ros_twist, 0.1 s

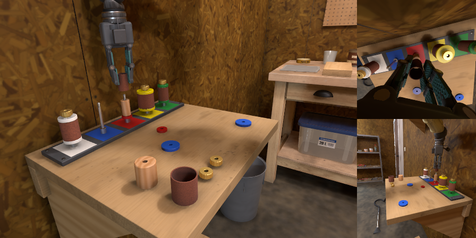R 926 -422 1036, 1 0 -100, -82 -58 -1, 29. Base. Camera 631 208 1165, 19 -91 -37, -98 -19 -4

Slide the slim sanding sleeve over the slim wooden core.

twist: {linear: {x: 0.002, y: 0.004, z: -0.062}, angular: {x: 0.00, y: 0.00, z: 0.00}}
gripper: {position: 0.023}
cmd_vel: {linear: {x: 0.000, y: 0.000}, angular: {z: 0.00}}
